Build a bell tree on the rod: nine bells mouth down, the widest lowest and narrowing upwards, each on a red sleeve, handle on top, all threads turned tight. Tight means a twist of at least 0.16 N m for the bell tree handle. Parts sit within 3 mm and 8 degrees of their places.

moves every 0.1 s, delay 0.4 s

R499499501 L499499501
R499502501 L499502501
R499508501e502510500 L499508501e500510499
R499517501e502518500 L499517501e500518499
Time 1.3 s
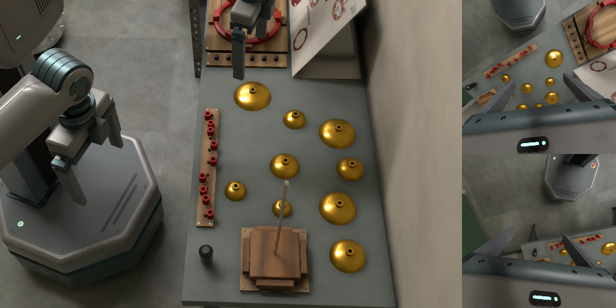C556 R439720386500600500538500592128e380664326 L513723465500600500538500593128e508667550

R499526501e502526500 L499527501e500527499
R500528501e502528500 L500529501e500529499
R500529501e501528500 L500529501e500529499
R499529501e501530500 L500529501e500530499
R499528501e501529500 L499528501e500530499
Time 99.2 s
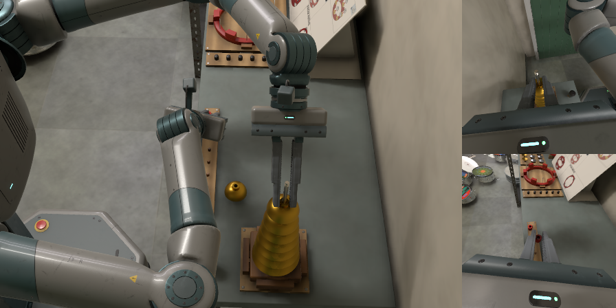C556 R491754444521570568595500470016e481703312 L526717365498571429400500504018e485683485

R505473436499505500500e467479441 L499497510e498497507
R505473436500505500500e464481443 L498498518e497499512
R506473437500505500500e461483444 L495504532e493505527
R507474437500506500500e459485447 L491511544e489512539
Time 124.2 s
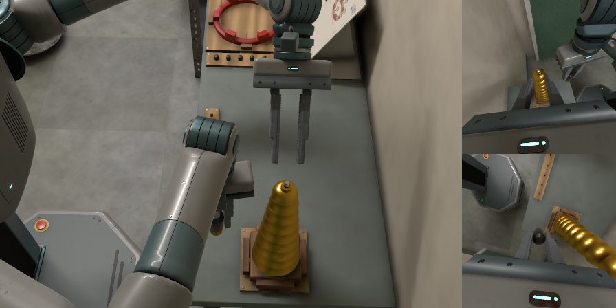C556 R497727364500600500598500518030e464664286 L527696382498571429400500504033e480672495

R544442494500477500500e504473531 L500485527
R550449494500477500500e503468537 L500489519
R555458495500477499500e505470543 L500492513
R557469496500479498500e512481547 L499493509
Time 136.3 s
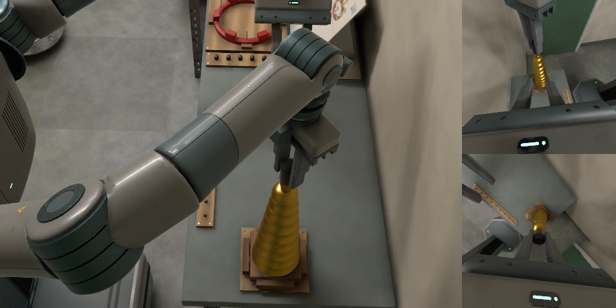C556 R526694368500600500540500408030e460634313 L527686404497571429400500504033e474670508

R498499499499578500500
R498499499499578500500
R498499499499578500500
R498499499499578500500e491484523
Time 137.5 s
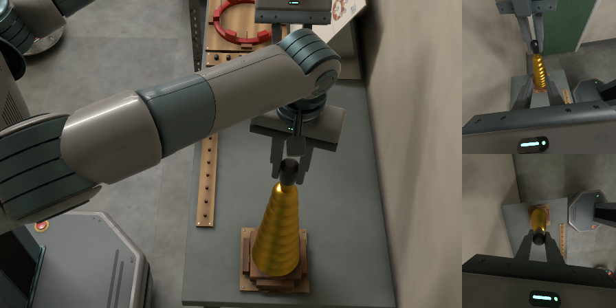C556 R526694368500600500409500542030e450619326 L527686404497571429400500504033e474670508

hold
R498499499500500500500
hold
hold
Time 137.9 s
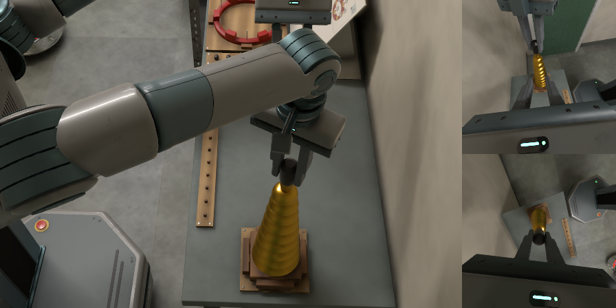C556 R526694368500600500413500549030e450619327 L527686404497571429400500504033e474670508

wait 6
R498499499500500500512
hold
hold
hold
R499499499500491500500
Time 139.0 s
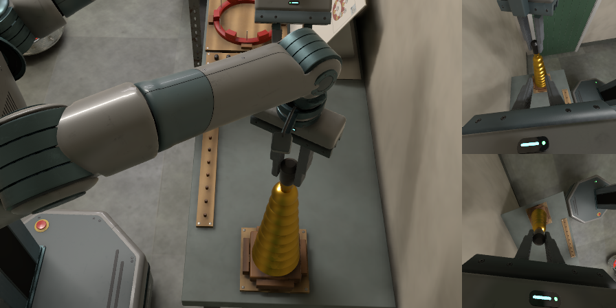C556 R526694368500600500413500550030e450619327 L527686404497571429400500504033e474670508

R499499499500470500500
R499499499500449500500
R499499499500433500500
R499500499500427500500
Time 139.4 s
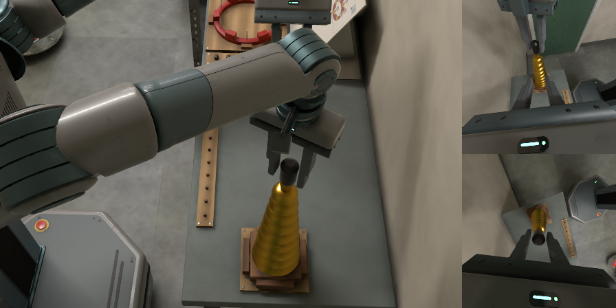C556 R526694368500600500412500548042e450619327 L527686404497571429400500504033e474670508

R499499499500424500500
R498499499500424500500
R498499500500423500500
R498499499500423500500
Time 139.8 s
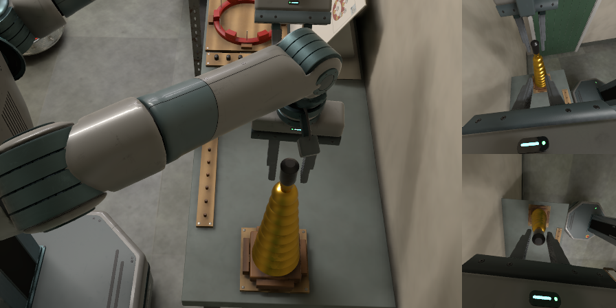C556 R526694368500600500400500490042e453623321 L527686404497571429400500504033e474670508

R499500500500423500500e514521490
R499499499500423500500
R499499500500423500500
R499499500500423500500
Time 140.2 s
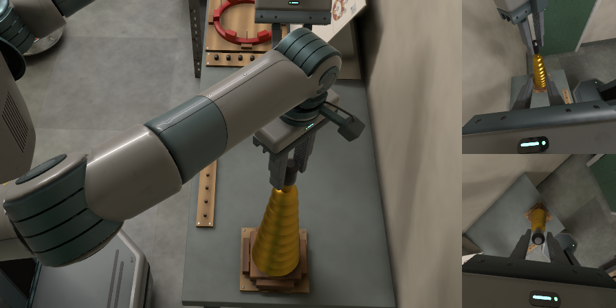C556 R526694368500600500439500421042e457629316 L527686404497571429400500504033e474670508

R499499499500423501500e511519495
R499500499500423501500
R499499499500423500500
R498500500500423500500
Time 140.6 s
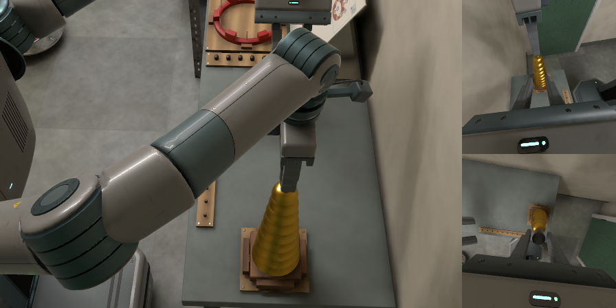C556 R526694368500600500517500401042e461635312 L527686404497571429400500504033e474670508

R498499500501423500500
R498499499500423500500e510517498
R499499499500423500500
R499499499500423500500
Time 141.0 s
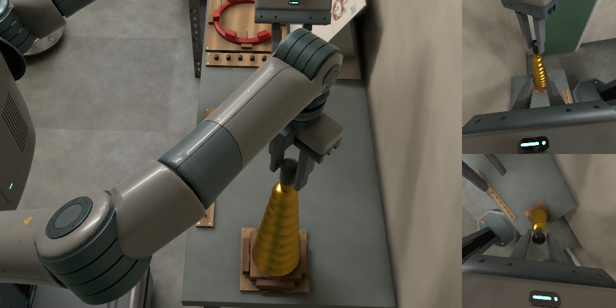C556 R526694368500600500584500445042e464640310 L527686404497571429400500504033e474670508

R499499500500423500500
R499500500500423500500e509514502
R499500500500423500500
R499500499500423500500
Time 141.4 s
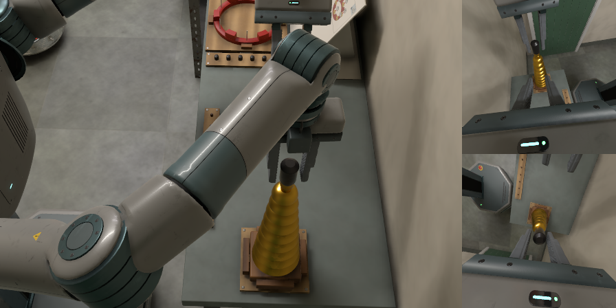C556 R526694367500600500597500524042e466645309 L527686404497571429400500504033e474670508

R498499500500423500500
R498499500500431500500
R498499500499452500500
hold
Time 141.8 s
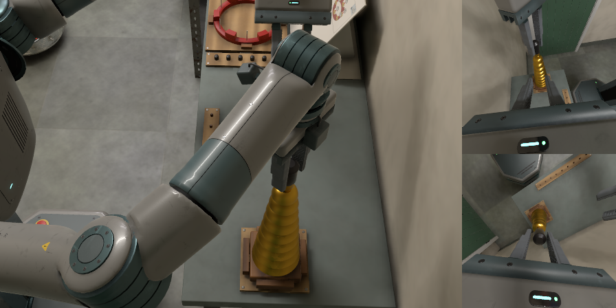C556 R526694368500600500548500587042e468649308 L527686404497571429400500504033e474670508

hold
R499499500500497500474
hold
hold
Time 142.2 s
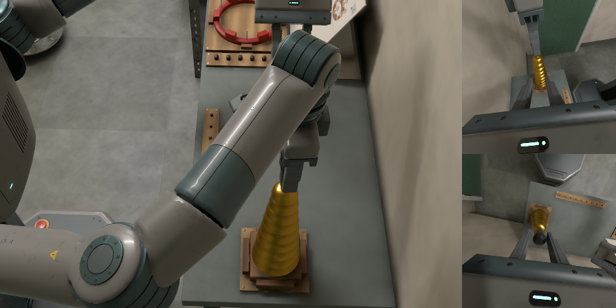C556 R526694368500600500490500600042e470652308 L527686404497571429400500504033e474670508

hold
R499500499500509500500e497492502
R499500499500530500500e493484503
R499500499500552500500
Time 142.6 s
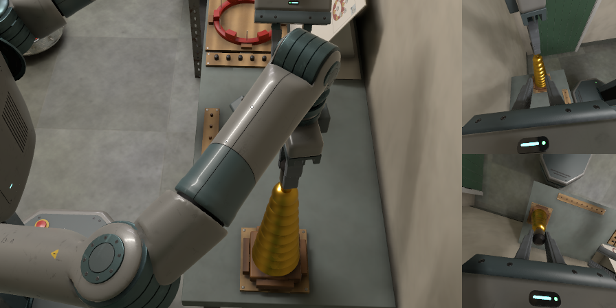C556 R526694368500600500488500599029e470652309 L527686404497571429400500504033e474670508

R499500499500568500500
R499500499500575500500e493486504
R499500498500577500500
R499500498500578499500
R499500498500578500500e493486505
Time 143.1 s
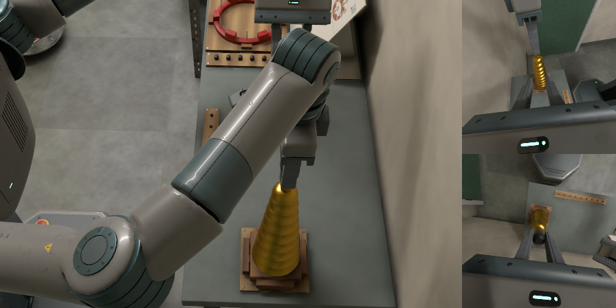C556 R526694368500600500520500598029e468647309 L527686404497571429400500504033e474670508

R499500498500578500500
R499500498500578500500
R498500498500578500500
R498500498499578500500e492485508
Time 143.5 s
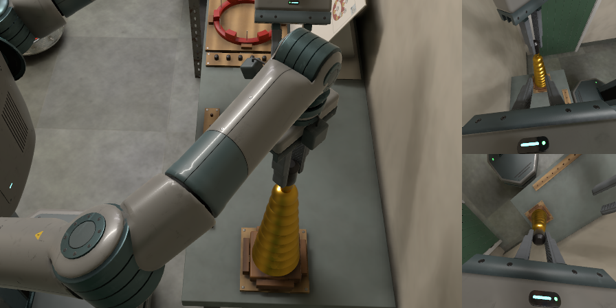C556 R526694368500600500585500553029e465643310 L527686404497571429400500504033e474670508

R498500498499578500500
R498500498499576500500
R498500498500574500500
R498500498500574500500
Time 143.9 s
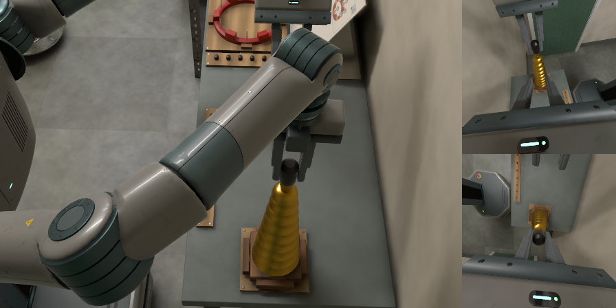C556 R526694368500600500596500473029e463638311 L527686404497571429400500504033e474670508

R498500498500576500500
R497500498499577500500
R497500498499578500500
R497500499499578500500
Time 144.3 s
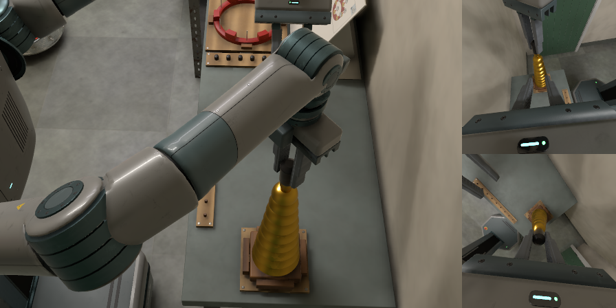C556 R526694368500600500547501412029e460633314 L527686404497571429400500504033e474670508

R497500499499578500500
R498500499499578500500e491484521
R498500499499578501500
R498500499499578501500
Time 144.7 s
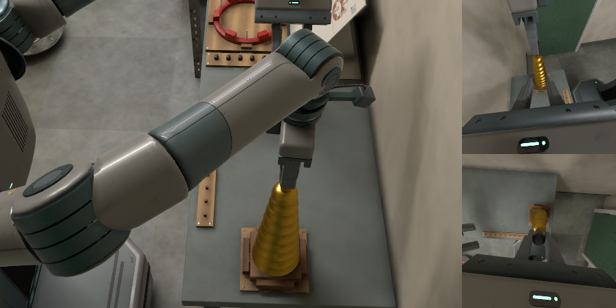C556 R526694368500600501467501405029e457628316 L527686404497571429400500504033e474670508

R497500499500578501500
R497500499500578501500e491486528
R498500499500573501500
R498500499499553501500
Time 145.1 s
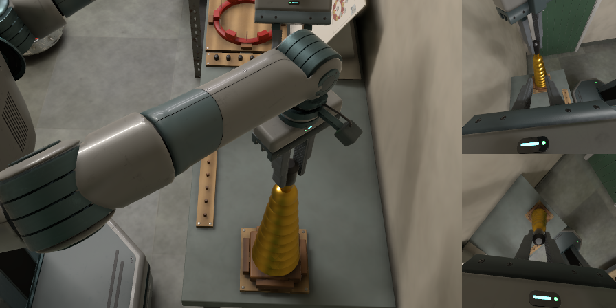C556 R526694368500600501408500461029e453623322 L527686404497571429400500504033e474670508

hold
hold
hold
hold
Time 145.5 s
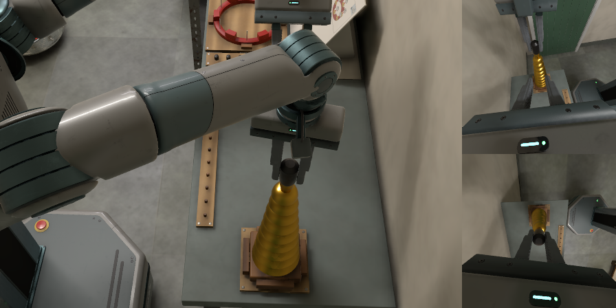C556 R526694368501600501408500539029e449617329 L527686404497571429400500504033e474670508

hold
R498500499500500500512
hold
hold
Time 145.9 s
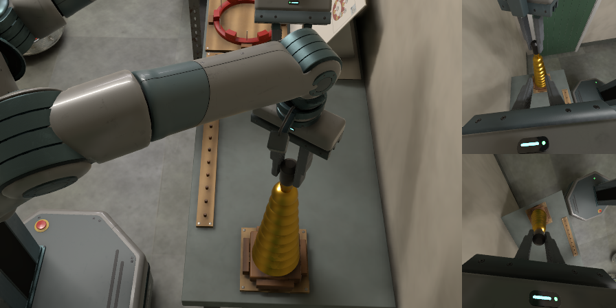C556 R526694368500600500416500555029e449617331 L527686404497571429400500504033e474670508

R499498499
R499498500501494500500e507506495
R499499500501474500500e514516479
R499499500500452500500
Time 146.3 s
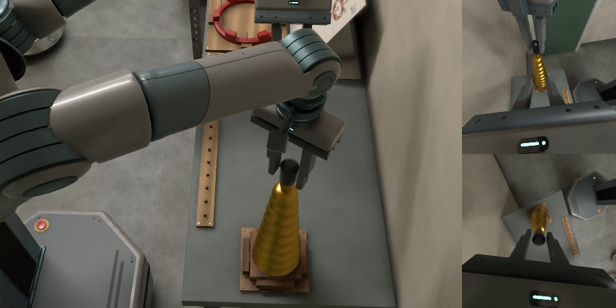C556 R526694368500600500417500555041e449617331 L527686404497571429400500504033e474670508

R499500499500435500500
R499499498500427500500
R499499499501425500500
R498499500501424500500
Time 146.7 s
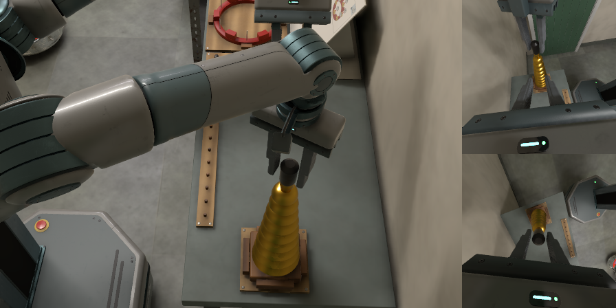C556 R526694368500600500407500537041e451619326 L527686404497571429400500504033e474670508

R499499499500423500500
R499499499500423500500
R499499499500423500500
R499499499501423500500
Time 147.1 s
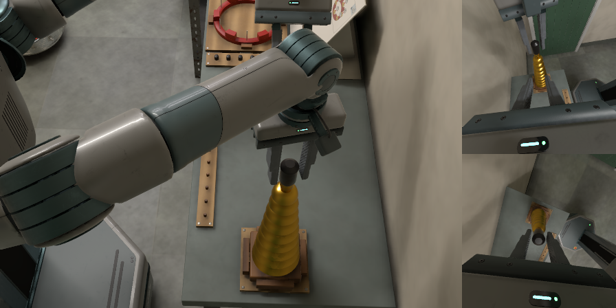C556 R526694368500600500408500461041e455626319 L527686404497571429400500504033e474670508

R499500499501423500500e512520491
R499500500501423500500
R498499500500423500500
R498499500500423500500
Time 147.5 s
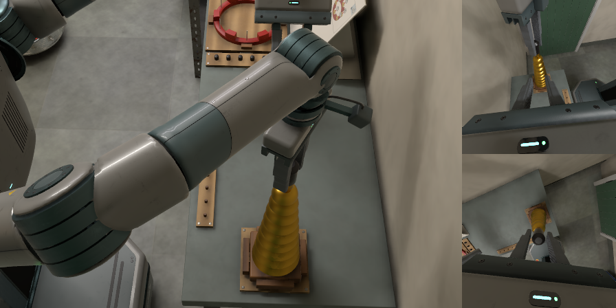C556 R526694368499600500466500406041e459632314 L527686404497571429400500504033e474670508

R498499500500423500500
R499500499500423500500e510517496
R499499499500423500500
R499499499500423500500
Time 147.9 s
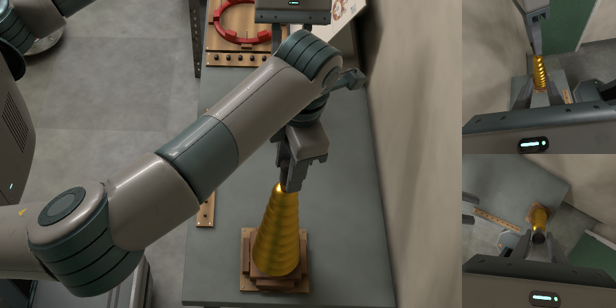C556 R526694368500600500546500411041e462637312 L527686404497571429400500504033e474670508

R498499500501423500500
R499500500500423500500
R499500500500423500500e509516500
R499499500500423500500
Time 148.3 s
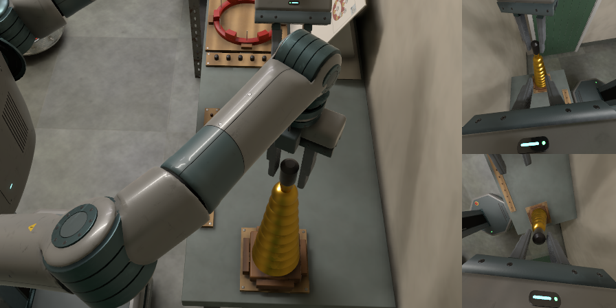C556 R526694368500600500596500473041e465642310 L527686404497571429400500504033e474670508

R498499500500423500500
R498499500500423500500
R498499499500423500500e507513501
R499499499500428500500
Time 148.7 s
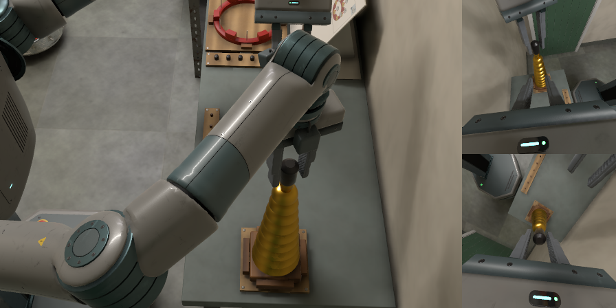C556 R526694368500600500585500553041e467647309 L528686404497571429400500504033e474670508

R499499499500448500500
R499499500500470500500
hold
R499499500500496500474
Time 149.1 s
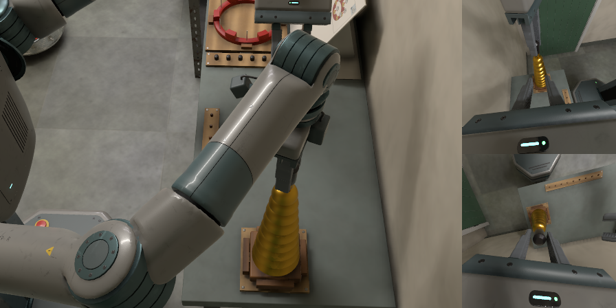C556 R526694367500600500520500598041e469651308 L527686404497571429400500504033e474670508

hold
hold
hold
R498499499500505500500e499496503
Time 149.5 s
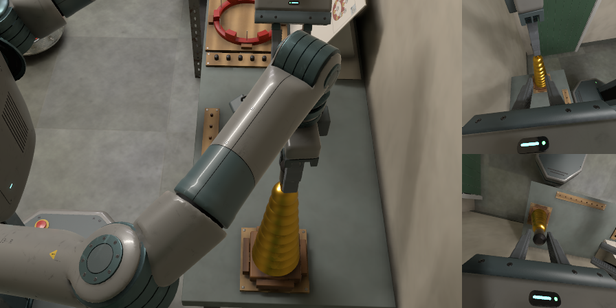C556 R526694368500600500494500600036e470652308 L527686404497571429400500504033e474670508

R498499499500525500500e494487503
R498499499500548500500
R498500499500566500500e492483504
R499500499500574500500
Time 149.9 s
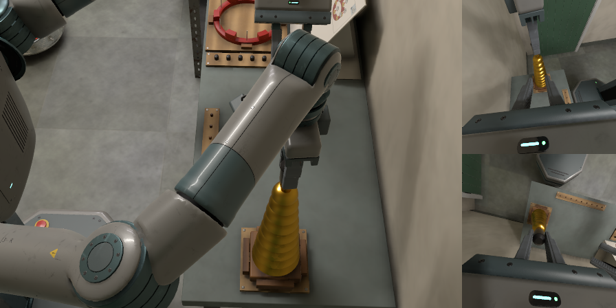C556 R526694368500600500494500600030e470652308 L527686404497571429400500504033e474670508

R499500499500577500500
R498499498500578500500
R498499498500579500500e494486506
R498500498500578500500
